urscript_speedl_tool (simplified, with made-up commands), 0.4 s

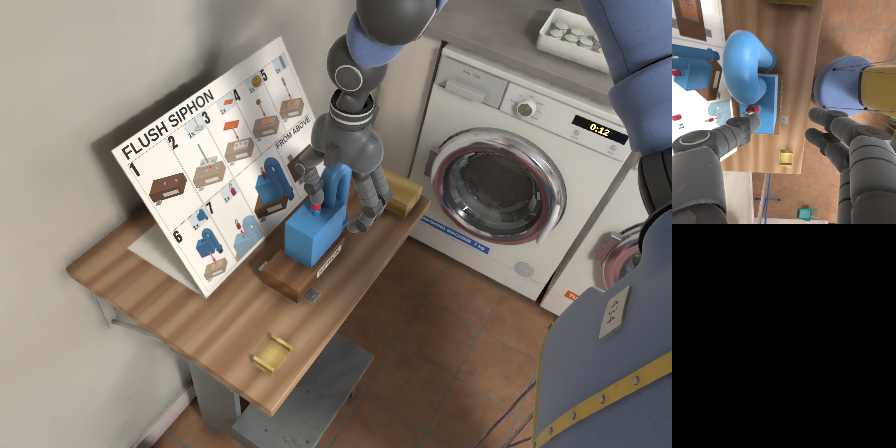R 58 650 609, 0 100 0, 84 0 -55, 60, tips 0 -42 177, 15 41 178, -15 40 178. Camera 828, 6 75 66, 100 -8 0

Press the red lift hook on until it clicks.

speedl(in_tool([-0.013, -0.003, -0.042, 0.00, 0.00, 0.00]), a=5)
rq_move(155)
set_thumb([0.000, 0.000, 0.000])
set_index([0.000, 0.000, 0.000])
set_middle([0.000, 0.000, 0.000])
